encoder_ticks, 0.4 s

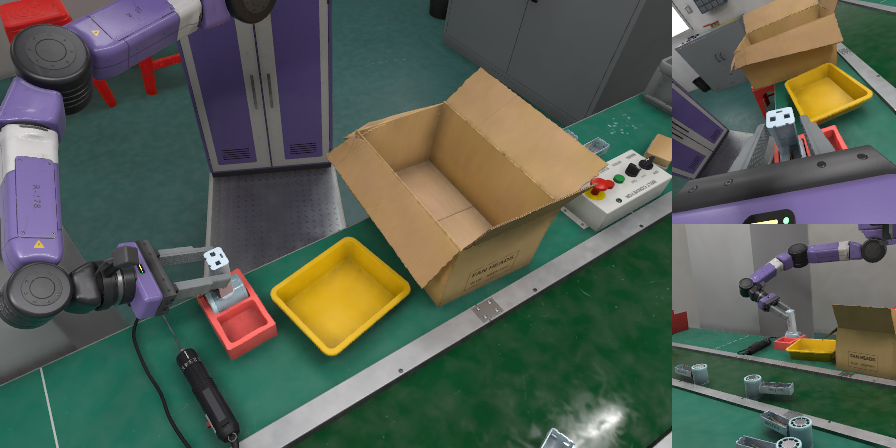R joints 50 92 -119 60 -19 97 66, 784 -78 148, -44 75 -49, 89 44 -13, 50. Torso joints 336. Camera 1284 59 802, -65 9 -75, 13 99 0
2616,3100,692,2736,1829,3155,2794,50,336

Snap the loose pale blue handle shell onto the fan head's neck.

2607,3043,673,2698,1795,3141,2757,50,336
